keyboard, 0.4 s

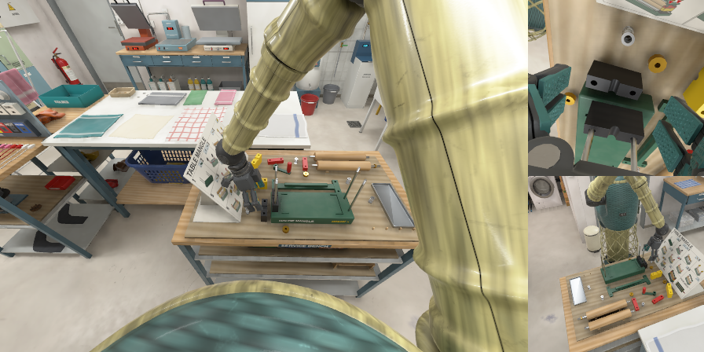R -26 568 450, 33 95 -1, 6 -1 100, 100. Base. Camera 684, 0 71 70, 100 0 0

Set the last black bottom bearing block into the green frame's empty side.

> d6 f39 s2 q1 z4
